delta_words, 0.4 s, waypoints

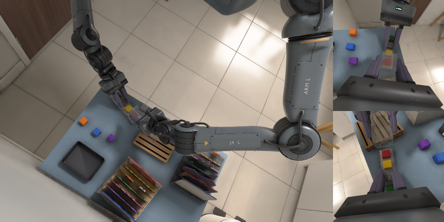R 9 908 350, 46 74 -50, -74 0 -67, 25. L 66 853 283, -46 74 50, 74 0 67, 42. Base. Camera 947, 20 92 33, 98 -21 0

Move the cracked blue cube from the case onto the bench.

R left 24 up 32 near 9 cw 2 close 6 L right 0 close 9 B500500500
